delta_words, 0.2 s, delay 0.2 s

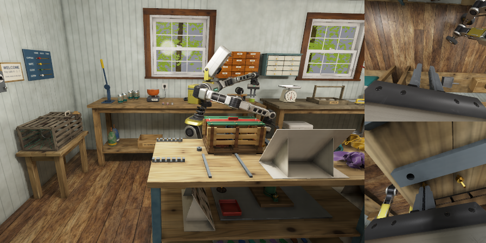R 608 559 1437, -26 97 1, -3 0 -100, 3. L 715 311 2000, 0 100 0, -99 0 15, 19. Base. Camera 1403, 0 28 96, 100 -1 0

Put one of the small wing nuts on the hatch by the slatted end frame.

R up 22 tipaway 0 close 3 B500500500
